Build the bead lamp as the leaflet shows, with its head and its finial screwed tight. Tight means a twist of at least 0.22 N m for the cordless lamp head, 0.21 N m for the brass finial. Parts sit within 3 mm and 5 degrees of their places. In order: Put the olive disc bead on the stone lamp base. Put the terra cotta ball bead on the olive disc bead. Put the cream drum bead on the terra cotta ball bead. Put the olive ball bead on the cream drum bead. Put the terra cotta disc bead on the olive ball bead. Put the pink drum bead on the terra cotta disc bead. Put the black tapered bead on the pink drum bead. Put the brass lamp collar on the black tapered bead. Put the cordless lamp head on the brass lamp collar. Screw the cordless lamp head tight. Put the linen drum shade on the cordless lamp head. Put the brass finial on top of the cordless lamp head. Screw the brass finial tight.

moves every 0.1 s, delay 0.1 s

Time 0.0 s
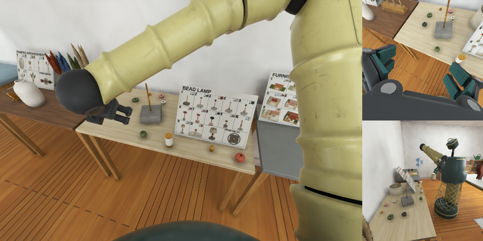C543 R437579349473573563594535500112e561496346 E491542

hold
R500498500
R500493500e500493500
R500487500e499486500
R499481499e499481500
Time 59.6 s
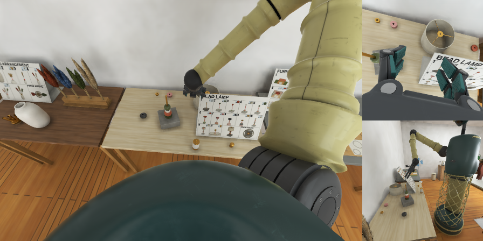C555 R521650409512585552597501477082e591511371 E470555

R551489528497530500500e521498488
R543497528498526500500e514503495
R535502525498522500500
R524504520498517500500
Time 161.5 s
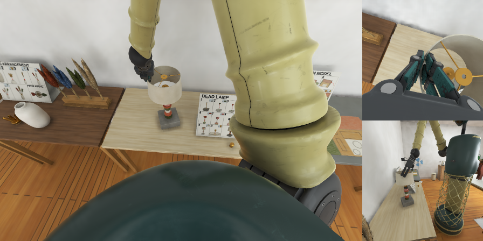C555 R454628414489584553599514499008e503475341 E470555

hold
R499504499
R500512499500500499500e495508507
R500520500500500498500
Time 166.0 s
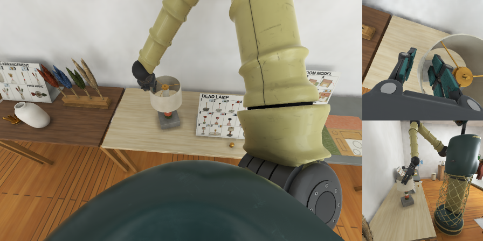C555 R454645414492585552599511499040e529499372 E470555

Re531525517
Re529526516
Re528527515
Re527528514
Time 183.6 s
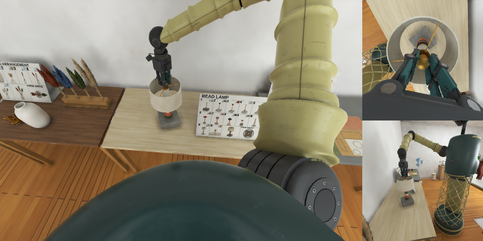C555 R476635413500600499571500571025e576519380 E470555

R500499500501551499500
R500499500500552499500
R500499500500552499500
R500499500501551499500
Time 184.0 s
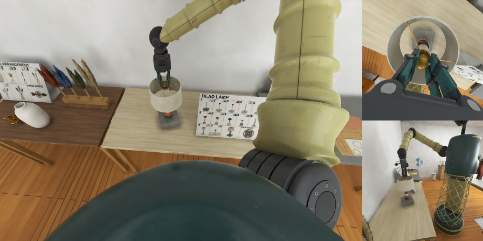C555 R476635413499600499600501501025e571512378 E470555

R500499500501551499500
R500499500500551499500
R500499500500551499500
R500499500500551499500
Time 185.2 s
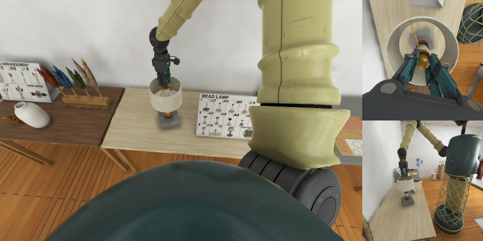C555 R476635413500600500468499405025e546491367 E470555

R501499499500489500515
R500500499500475500514
R500500499500461500500
R500500500500452500500
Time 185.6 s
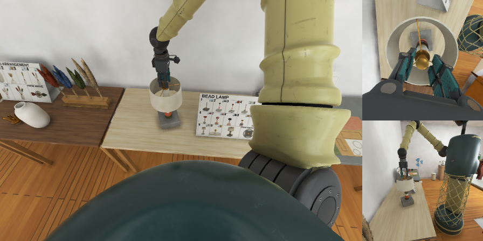C555 R476635413500600500492499400039e549493369 E470555

R500500500500447500500
R499500500500446500500
R499500499500446500500
R500500499500447501500
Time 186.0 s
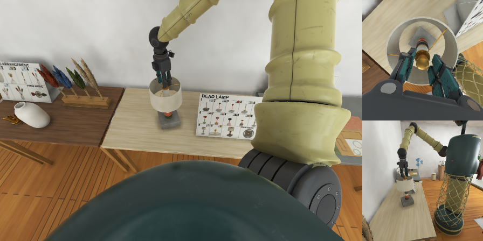C555 R476635413500600500566500425039e560502374 E470555

R500500499500447501500
R500500500500446500500
R499500500500446500500
R499500499499446500500
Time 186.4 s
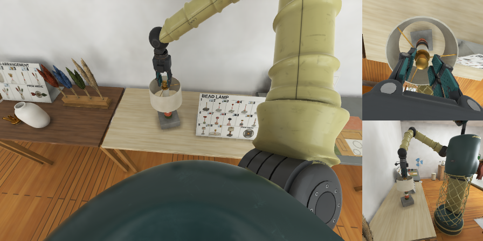C555 R476635413500600500600500496039e569511378 E470555

R499500499499446500500
R500500499500447501500
R500500499500447501500
R500499500500446500500
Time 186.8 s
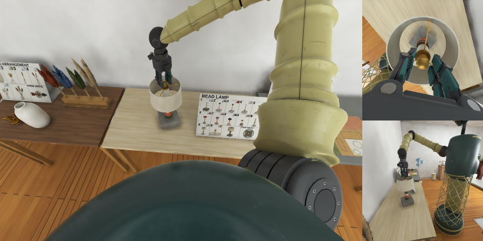C555 R476635413500600500565500576039e577520381 E470555

R499500500500447500500
R499500499500449500500
R500500499499449500500
R500499500499449500500
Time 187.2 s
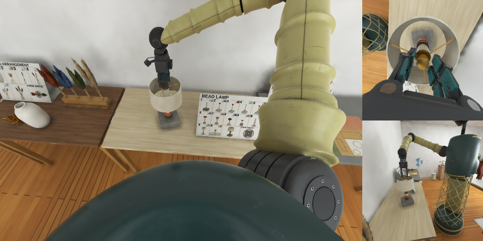C555 R476635413500600500491500600039e580526382 E470555

R499500500500449500500
R499501499500449500500
R499499499500449500500
R500499499500448500500
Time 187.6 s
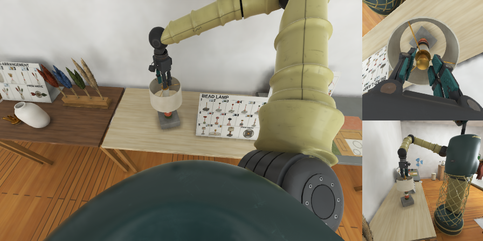C555 R476635413500600500425500566039e583530383 E470555

R500500499499448500500
R500500499499449500500
R499500500500449501500
R499500500500449500500
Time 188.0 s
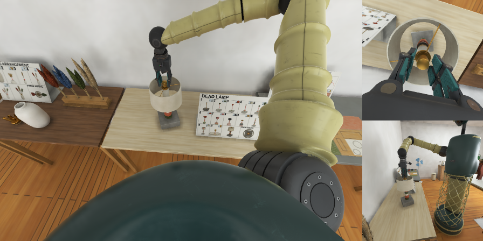C555 R476635413500600500400500504039e584533383 E470555

R500500499500459500500
R499499499500479500500
R500500499500494500500
hold
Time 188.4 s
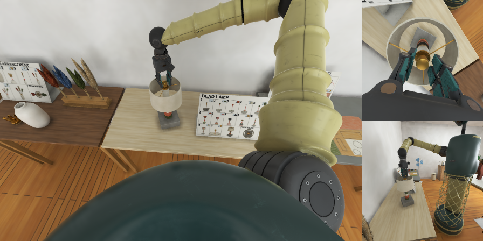C555 R476635413500600500410500457039e585535384 E470555

hold
hold
hold
R499499499
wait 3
R500500499500511500476
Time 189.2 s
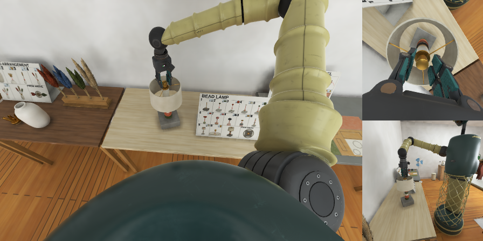C555 R476635413500600500410500457039e585535384 E470555

R500499499500524500500
R500499500500537500500
R499499500500546500500
R500499499500551500500
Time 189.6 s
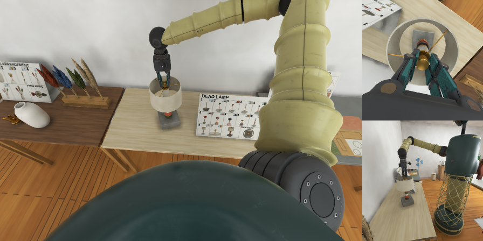C555 R476635413500600500400500498025e585534384 E470555

R500499499500551499500
R500499499500551499500
R500499499500552499500
R500499499501551499500
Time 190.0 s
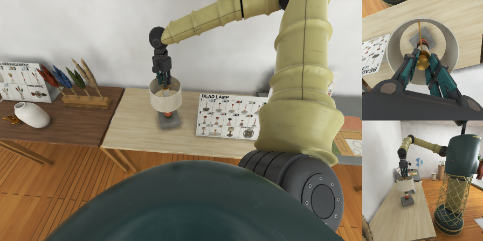C555 R476635413500600500427500568025e583530383 E470555

R501499499501551499500
R501499499500551500500
R501499498500551500500e497492498
R501499498500551499500
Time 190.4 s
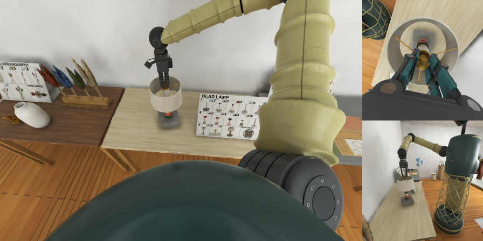C555 R476635413500600500505500600025e580525382 E470555

R501499498500552499500
R501499498500552499500
R501499498500553499500
R501499498500553499500
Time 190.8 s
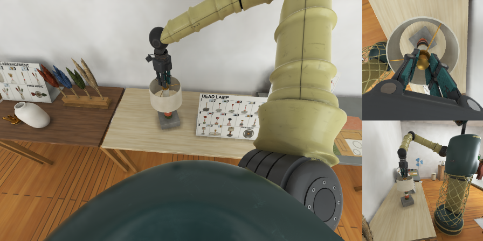C555 R476636413500600500567500574025e577521381 E470555

R501499498500554499500
R500499498500554499500
R500499498500554499500
R500499498500554499500
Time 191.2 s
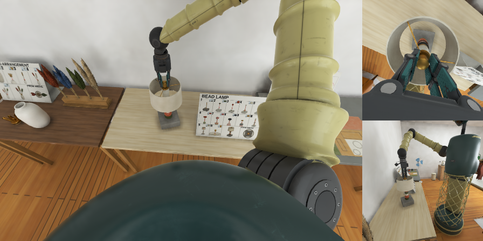C555 R476636413499600500600501503025e572514379 E470555

R500499498500554499500
R500499498500554499500
R500499498500553499500
R500499498500553499500
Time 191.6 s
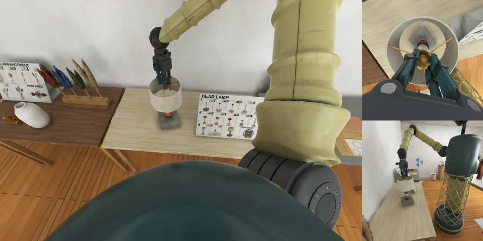C555 R476636413499600500571501429025e565506376 E470555

R500499498500554499500
R500499498500554499500
R500499498500554499500e465476485
R500499498500544499500
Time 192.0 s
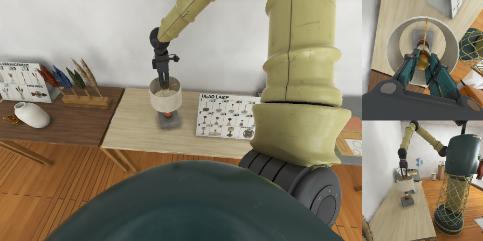C555 R476636413499600500498500400025e555497371 E470555

R500499498500523499500
R500499499499506499500
hold
hold
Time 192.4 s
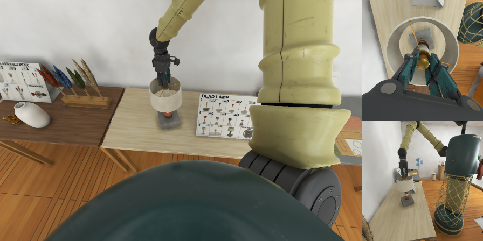C555 R476636413500600500468500405025e547492368 E470555

R500499498500488500515
R500499498500475500514
R500499499499462500500
R500500500499451500500
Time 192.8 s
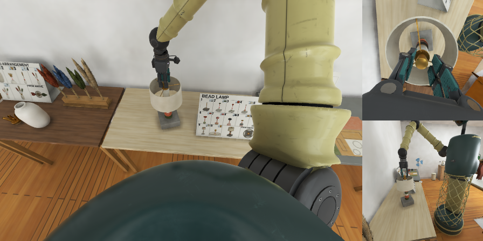C555 R476635413500600500492500400039e550493369 E470555

R500501500500447500500
R500501500500447500500
R499499499500446500500
R499500499500446501500
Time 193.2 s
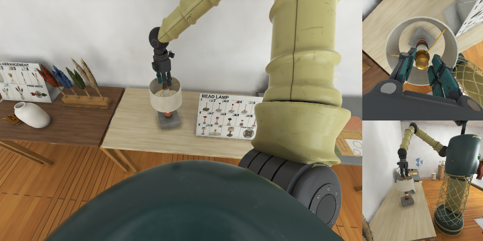C555 R476635413500600500565500424039e561502374 E470555

R500500500500446501500
R500501500499446500500
R499500500500446500500
R499500499500447500500
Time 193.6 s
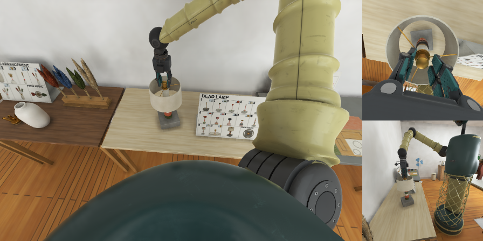C555 R476636413500600500600500496039e570512378 E470555

R500499499500447500500
R500500499499446500500
R499500500499447500500
R500500500500449501500
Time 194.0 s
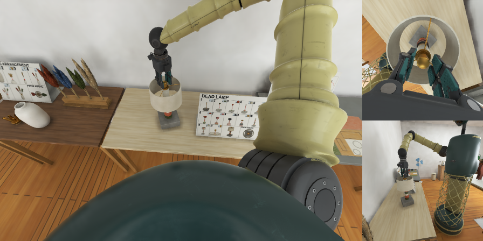C555 R476635413501600500572500570039e576519380 E470555

R499500499500449501500
R500499499500449500500
R499500499500449500500
R499500500500449500500
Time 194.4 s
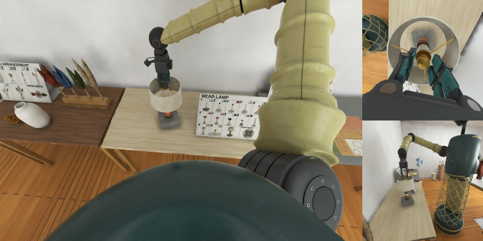C555 R476635413500600500503500600039e580525382 E470555

R500500500499449500500
R500500499499449500500
R500499499500449500500
R499500499500449500500
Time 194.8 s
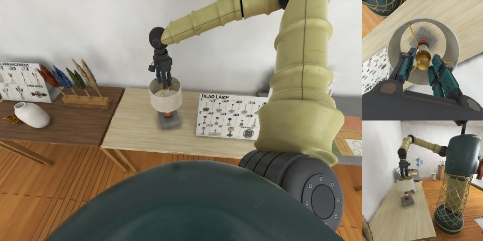C555 R476635412500600500432500574039e582529383 E470555

R499500500500449500500
R500500500500449500500
R500500499499448500500
R500500499499448500500
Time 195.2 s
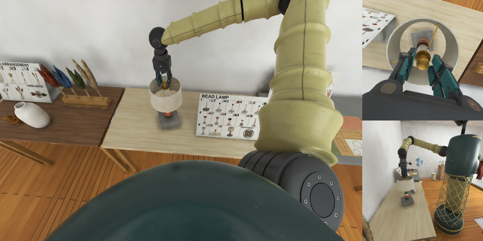C555 R476636412500600500400500496039e584534384 E470555

R499499500500457500500
R499499500500477500500
hold
hold
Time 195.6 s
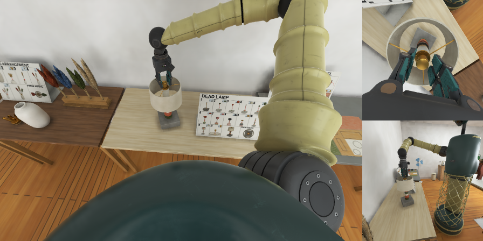C555 R476635413500600500410500457039e585536384 E470555

R500500499500511500476
R500500499500524500500
R499500499501537500500
R500500500501546500500
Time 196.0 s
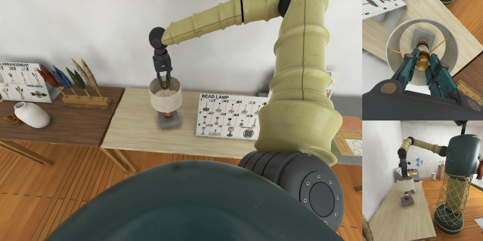C555 R476636413500600500402500480026e585535384 E470555

R500500499500550500500
R500500499500551500500
R500500499500552500500
R500500499500552499500e496494499
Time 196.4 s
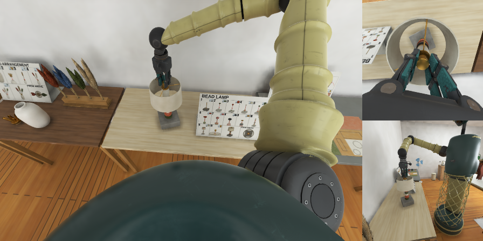C555 R476636413500600500415500553025e583531383 E470555

R500500499500551499500
R501500499500551500500
R501500499500551500500
R501500498500551499500
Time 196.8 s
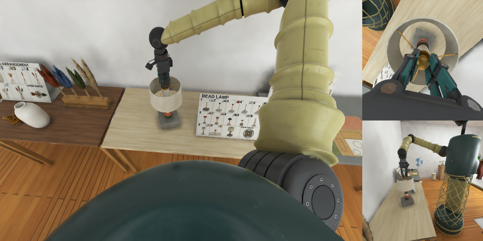C555 R476635413499600500485500599025e581527382 E470555

R501500498500551499500
R501500498500551499500
R501500498500551499500
R501500498500552499500
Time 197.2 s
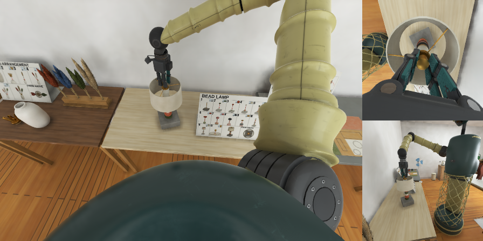C555 R476635413500600500550500586025e579523381 E470555

R501500498500552499500
R501500498500553499500
R500500498500553499500
R500500498500554499500
